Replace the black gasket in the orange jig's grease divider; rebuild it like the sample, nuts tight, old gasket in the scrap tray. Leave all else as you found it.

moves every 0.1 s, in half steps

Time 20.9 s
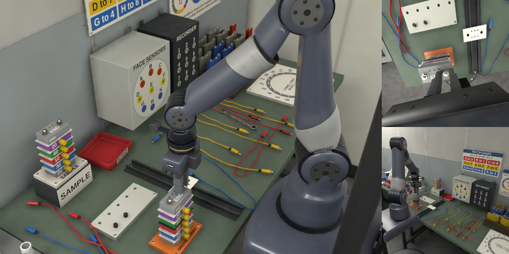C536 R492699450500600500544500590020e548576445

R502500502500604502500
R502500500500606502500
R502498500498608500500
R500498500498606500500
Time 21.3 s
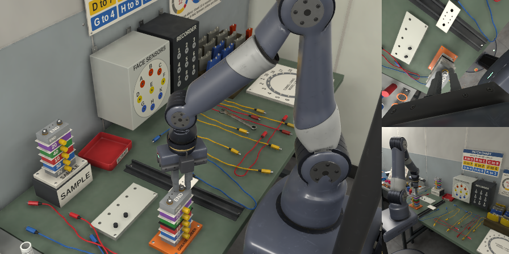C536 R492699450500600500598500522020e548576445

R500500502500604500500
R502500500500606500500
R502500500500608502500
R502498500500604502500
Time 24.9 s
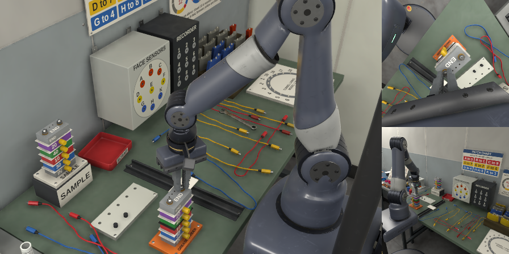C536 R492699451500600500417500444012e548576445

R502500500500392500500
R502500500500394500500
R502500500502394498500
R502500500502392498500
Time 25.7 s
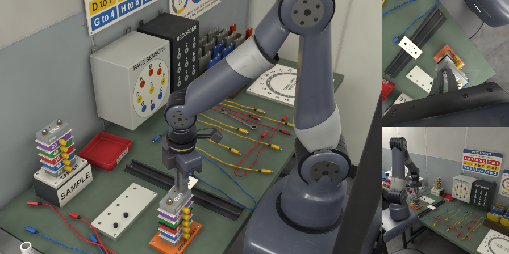C536 R492699450500600500559500420012e548576445

R502500500502394500500
R502500500502392500500
R502500500502392500500
R502500502500394500500
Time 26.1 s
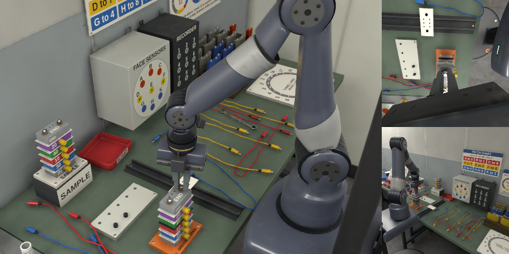C536 R492699450500600500599500488012e548576445

R502500502500396500500
R502500502502394500500
R502500502502392500500
R502500502502392500500
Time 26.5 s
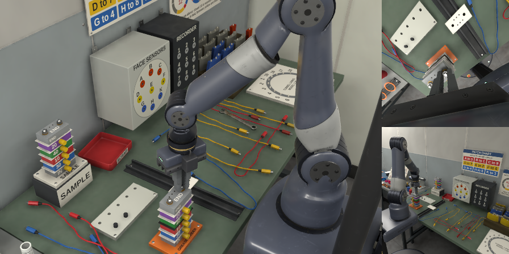C536 R492699450500600500578500563012e548576445

R502500500502392500500
R502498500502402500500
R502496500502440500500
R500494500500478500500
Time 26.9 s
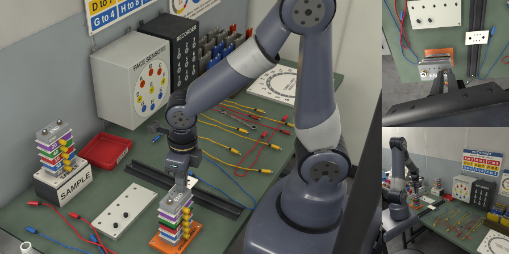C536 R492698450499600500531500595012e548576445

R500494500500496500500
hold
hold
R500496500
R500498500500500500510
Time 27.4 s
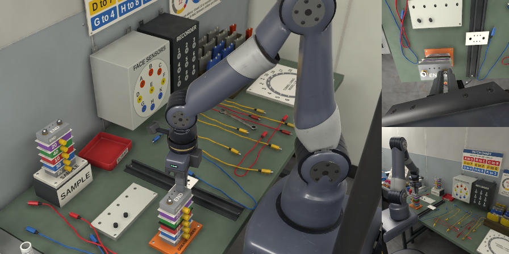C536 R492698450500600500530500595012e548576445

R500500500500500500508
hold
hold
R504500503500508500500
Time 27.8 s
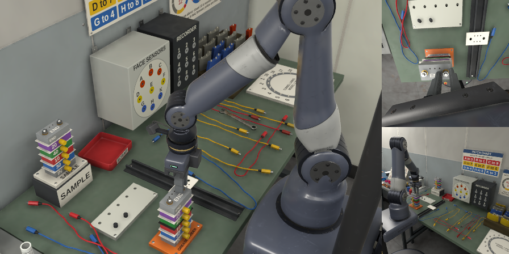C536 R492699450500600500531500595020e548576445

R504498503500544500500
R502498500498582500500
R500500500498600500500
R502500500500602500500
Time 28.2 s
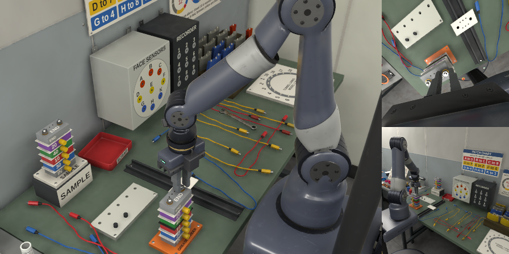C536 R492699450500600500580500560020e548576445

R502500500500604500500
R502500500500602502500
R500500502500602502500
R502498502498604500500
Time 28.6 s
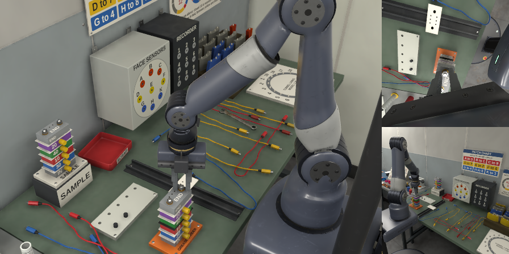C536 R492699450499600500600501496020e548576445

R502498500498604500500
R502500500500602500500
R500500500500602500500
R500500500500604502500
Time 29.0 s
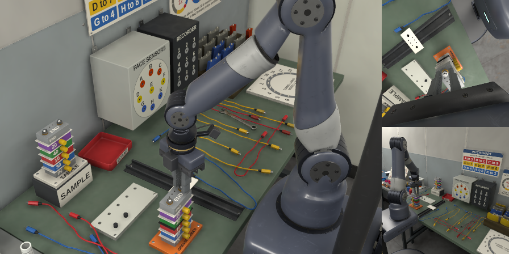C536 R492699450500600500560500420020e548576445

R502498500500604502500
R502498502498604500500
R502500502498602500500
R502500500500598500500
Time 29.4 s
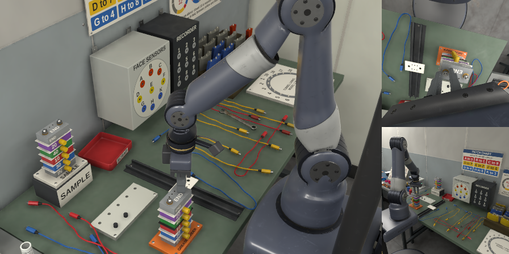C536 R492699451500600500487500401020e548576445

R502498500500560500500
R500498500500520502500
hold
R502500500500500500480
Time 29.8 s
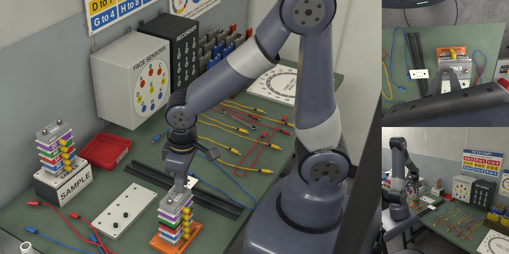C536 R492698450499600500469500405020e548576445

hold
hold
hold
R500500500500492500500
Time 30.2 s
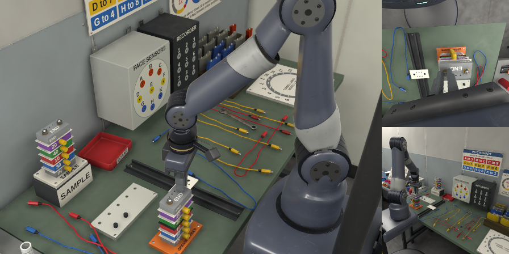C536 R492698450500600500470500405012e548576445

R500500500500456500500
R500500500500418500500
R500500500500400500500
R500500500500396500500
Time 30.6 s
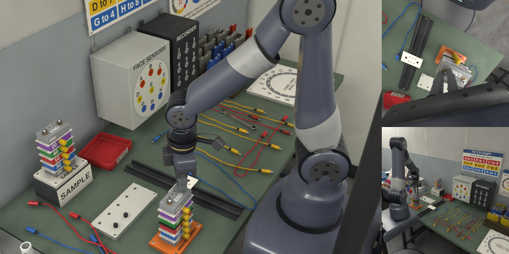C536 R492698450499600500529500404012e548576445

R500500500500394498500
R500500500502394498500
R500500500502396500500
R500500500500394500500
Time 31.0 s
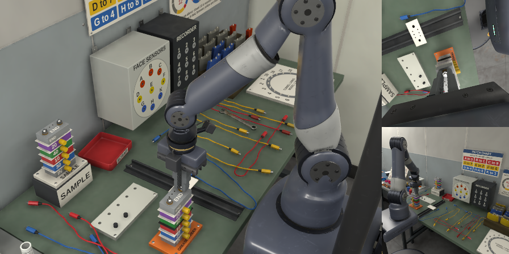C536 R492698451500600500588500453012e548576445

R502500500500394500500
R502498500500396500500
R502500500500396500500
R502500500502396500500
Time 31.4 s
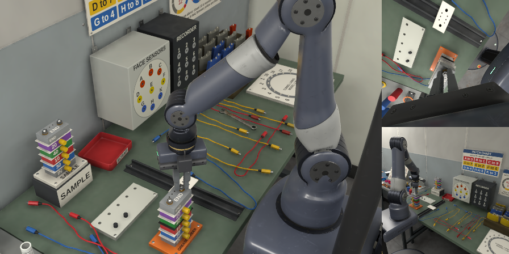C536 R492698451500600500595500530012e548576445

R502500500502396500500
R502500500500396500500
R502500500500398500500
R502498500500404500500
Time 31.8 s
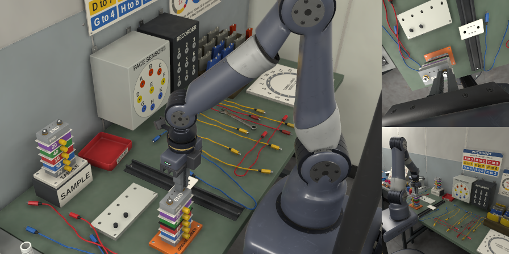C536 R492698451500600500547500588012e548576445

R502496500500438500500
R502494500
R502496500500498500500
hold
hold
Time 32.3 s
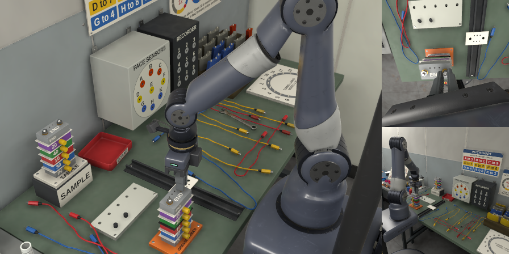C536 R492698450500600500531500595012e549576445

R502486500
R499474504500506500500
R487474514500532500500
R473480523500560500500
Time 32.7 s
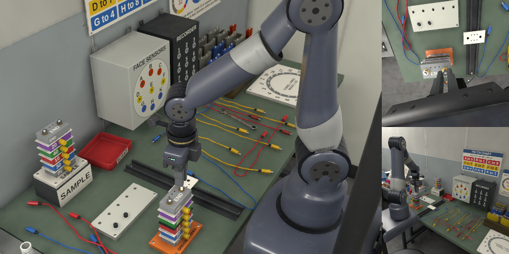C536 R491694452500600500541500591012e551576445

R466490532500580500500
R460496537500594500500
R460500539500598500500
R458500541500600502500
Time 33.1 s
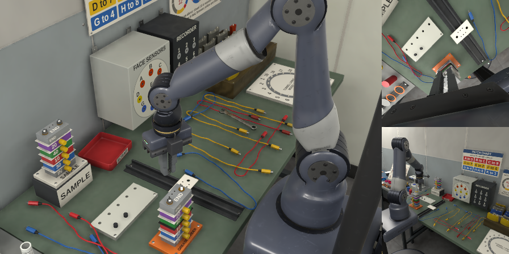C536 R482692459500600500589500546012e545577448

R458500539500598502500
R458500539500600500500
R458502539500600500500
R460506539500600500500
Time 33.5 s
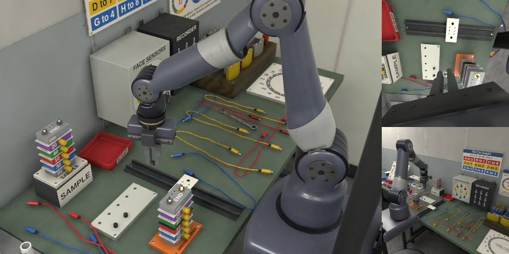C536 R473693468500600500596500472012e536581451

R460518539500598502500
R460534537500594502500
R468562529500576500500
R480590521500552500500
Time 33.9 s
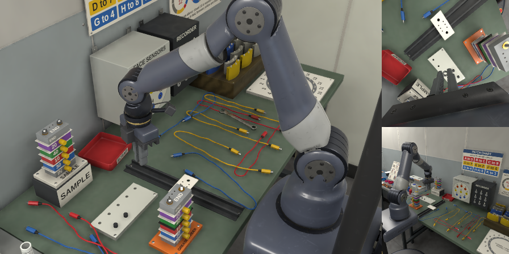C536 R465699475500600500562500422012e525587457

R490604510502528502500
R497604504
R500596500
R502586500
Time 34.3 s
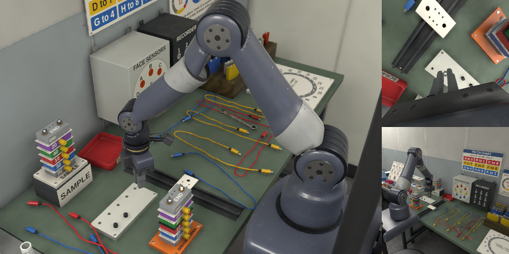C536 R463724477500600500547500412012e512598461

R502562498
R502540498
R502522500
R502514500
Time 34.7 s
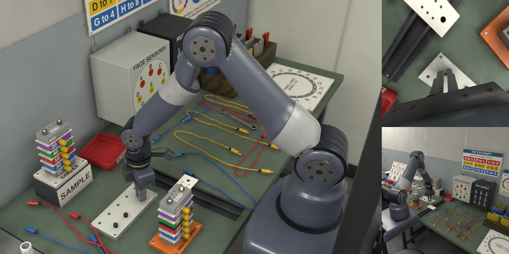C536 R463734477500600500547501412012e506604463

hold
R502504500
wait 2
R502504500500500500512
hold
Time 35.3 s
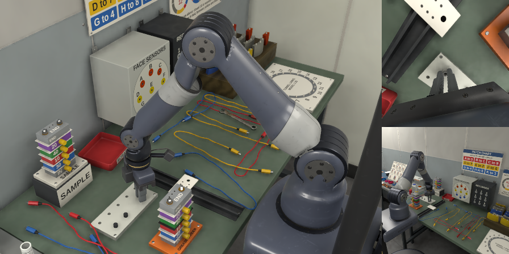C536 R463735477500600500547501412012e506604463

hold
hold
hold
hold
R504496499
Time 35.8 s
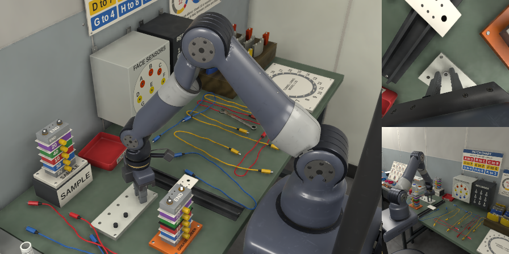C536 R463735477500600500547501412024e506604463

R504484499
R502458498
R502430500
R502410500
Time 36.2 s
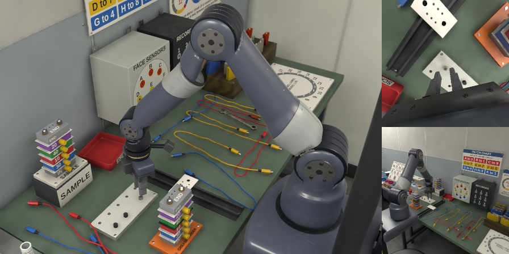C536 R463724477499600501547501412024e511599462

R502400500
R505396497498506500500
R508396491498518500500
R514408482500542500500
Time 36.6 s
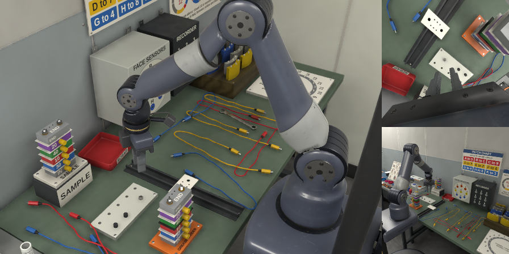C536 R464702475499600500538500407024e524588457

R520434471500572500500
R523456464500592500500
R526476460498596500500
R524486460498598500500
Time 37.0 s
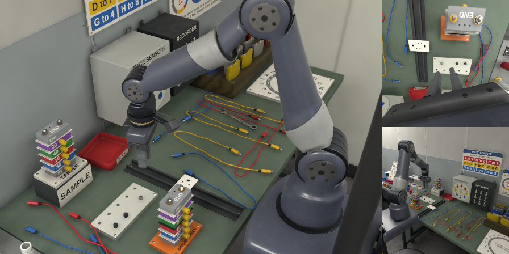C536 R469693467500600500471500404024e533582452

R523494462498596500500
R526498460500598502500
R526498460500596502500
R526498460498598500500
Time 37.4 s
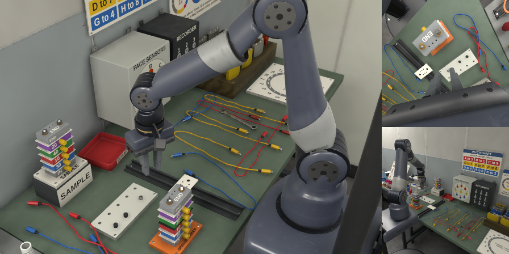C536 R474693458500600501415500448024e538580448

R523500462498598500500
R524500460498598502500
R526500460500598502500
R525500462498598500500
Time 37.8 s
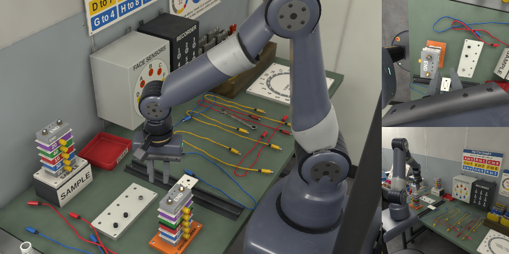C536 R479693450500600501402500519024e542578445

R525498462498598500500
R523500462498594500500
R523502462500592502500
R520508469500578502500
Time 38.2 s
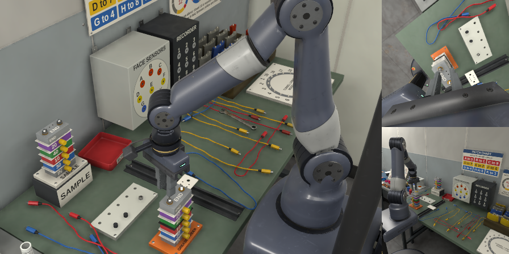C536 R484693441499600501437499578024e546577442

R514520480498554500500
R508528491498528500500
R505528497500512500500
R502518498
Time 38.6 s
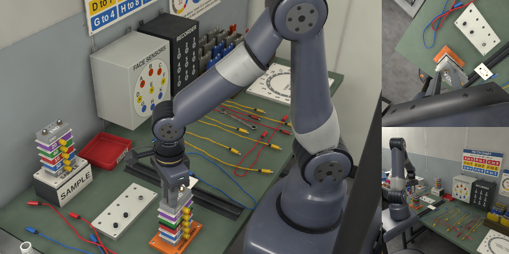C536 R485699439500600500453500589024e543578441

hold
hold
hold
R500500502500500500476
hold
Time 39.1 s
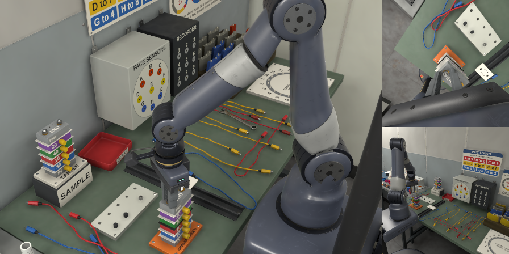C536 R485699439500600500453500588022e542578441

hold
hold
hold
hold
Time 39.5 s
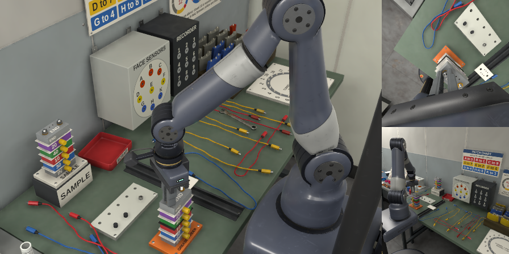C536 R485699439500600501453499588012e542578441

R502498500500476500500
R502498500500434500500
R502498500500404500500
R502498500500396500500
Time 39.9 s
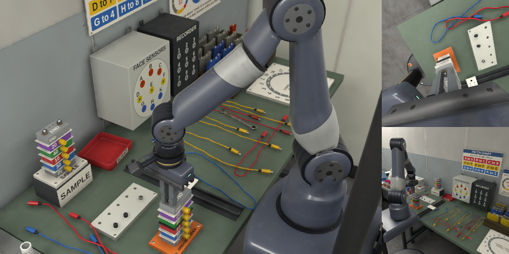C536 R485699439500600500421500562012e542578441

R502498502500396500500
R502498502500396500500
R500498502502396500500
R500498502502398500500
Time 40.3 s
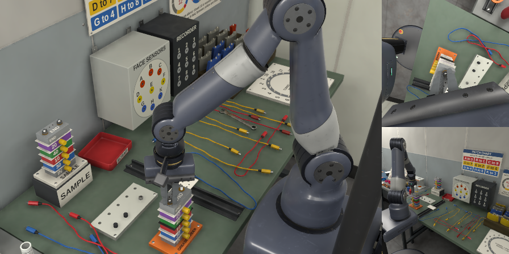C536 R485699439500600500401500488012e542578441

R500498502502396500500
R500498502502398500500
R500498502502394500500
R498498502502396500500
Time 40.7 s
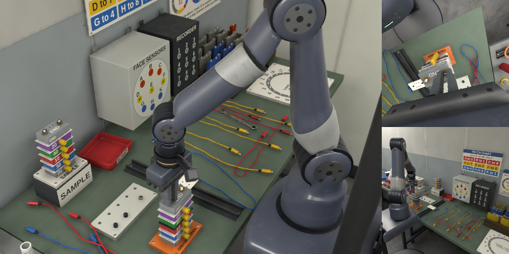C536 R485699439500600500439500420012e543578441

R498498502502398500500
R498498502502396500500
R498498500502396500500
R498498500502396500500
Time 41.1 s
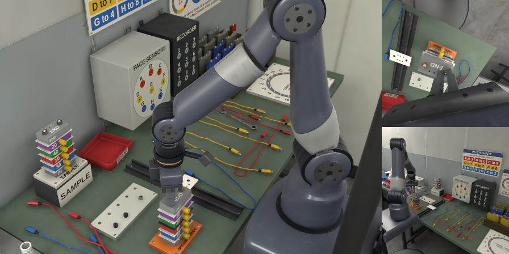C536 R485699439500600500523500403012e542578441

R498498500500396500500
R498498500500396500500
R498498500500422500500
R498498500500462502500
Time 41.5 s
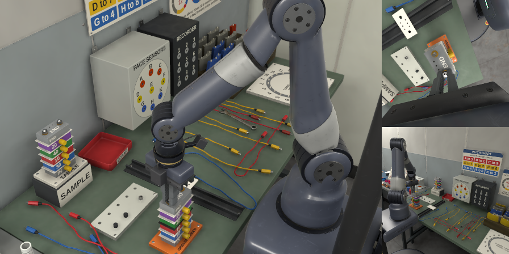C536 R485699439500600500575500434012e542578441

R498498498500490502500
hold
hold
R498498498500456500500
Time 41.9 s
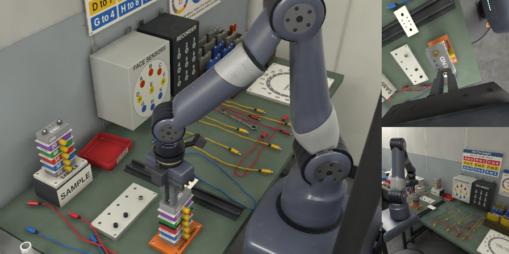C536 R485699439500600500578500438012e542578441

R498498498500410500500
R498498498500394500500
R498498498500394500500
R500498498500394500500
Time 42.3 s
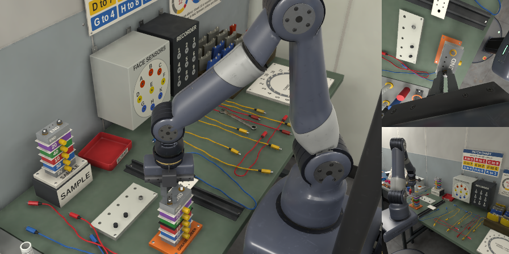C536 R485699439500600500600500506012e542578441

R500498498500392500500
R500498498500390500500
R500498498500392500500
R502498498500392500500
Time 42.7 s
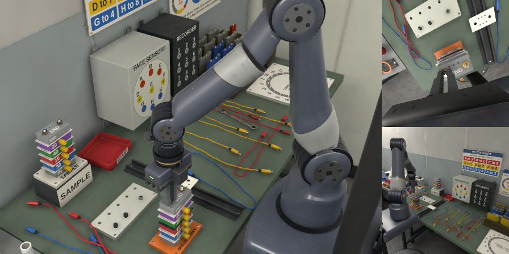C536 R485699439500600500556500583012e542578441

R502498498500400500510
R502498498500438500508
R502498500500478500500
hold
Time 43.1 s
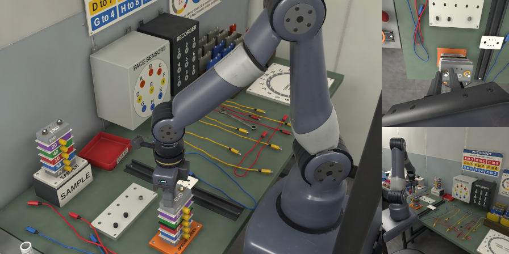C536 R485699439500600500520500598020e543578441

R502500502500508500500
R500500502500546500500
R500500500498584502500
R502498500498602502500
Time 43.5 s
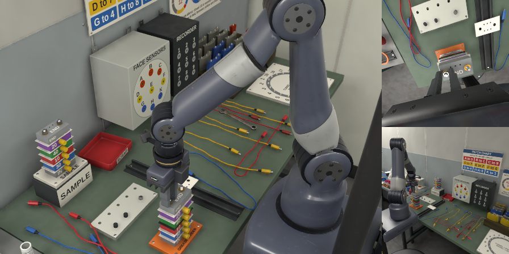C536 R485699439500600500551500586020e542578441

R502498500500606500500
R502500500500604500500
R502500500500608500500
R502498502498606500500
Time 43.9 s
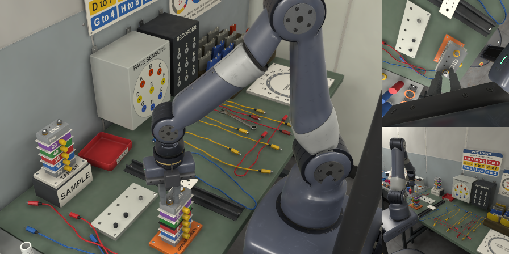C536 R485699439500600500599500512020e543578441

R500498502498606500500
R502500502500604500500
R502500500500604500500
R502500500500608502500
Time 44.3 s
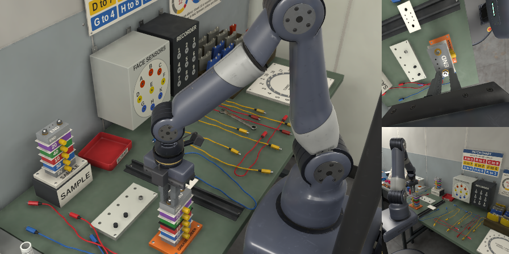C536 R485699439500600500584500445020e542578441

R502498500500606502500
R502498500498604500500
R502500500498606500500
R500500502500608500500
